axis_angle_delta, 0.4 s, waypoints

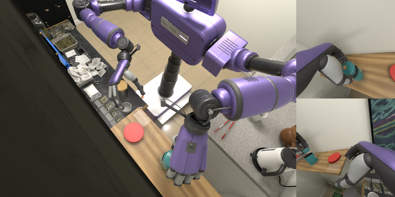R 654 168 400, 4 83 -56, 100 -2 5, 137, tips 27 0 218, 37 163 220, 7 163 220, -22 164 213, -47 162 189. L 734 575 511, 0 1 -100, -79 -61 -1, 81, tips 26 -28 218, 37 -136 219, 7 -136 219, -22 -129 213, -48 -133 191. Camera 911 526 1290, -34 -30 -89, -75 66 6

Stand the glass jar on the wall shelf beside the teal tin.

right position: -2.3 -8.7 -5.2; rotation: -0.47 0.78 0.40 1.5; gripper: 13.7; thumb: 0.0 0.0 0.0; index: 0.0 0.0 0.0; middle: 0.0 0.0 0.0; ring: 0.0 0.0 0.0; little: -0.1 0.4 -0.2
left position: -0.1 -0.6 0.0; rotation: -0.91 0.15 -0.38 0.5; gripper: 6.7; thumb: 0.1 -2.7 -0.4; index: -0.1 1.7 -0.2; middle: 0.0 1.0 -0.2; ring: 0.0 0.0 0.0; little: 0.0 0.0 0.0
